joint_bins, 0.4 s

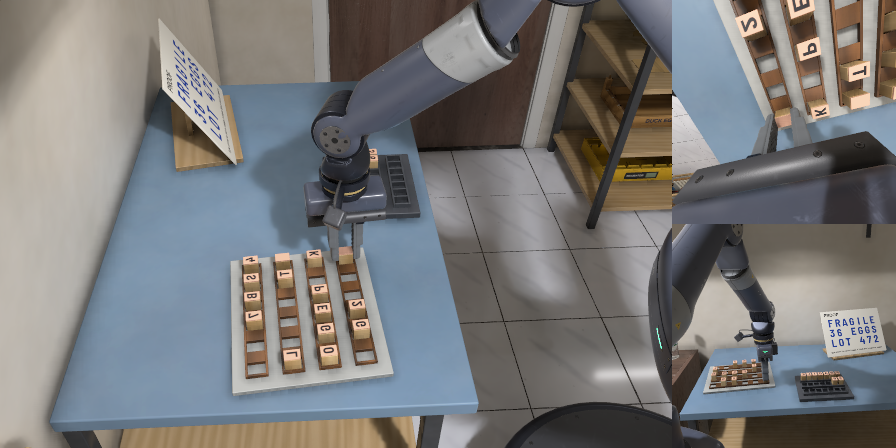R joints 1 61 70 0 49 64, 597 -10 36, -1 0 -100, 91 42 -1, 21. Torso joints 549. Camera 406 643 698, 22 -71 -67, -96 -29 -1

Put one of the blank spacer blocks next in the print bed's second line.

130 117 128 128 139 126 26 128
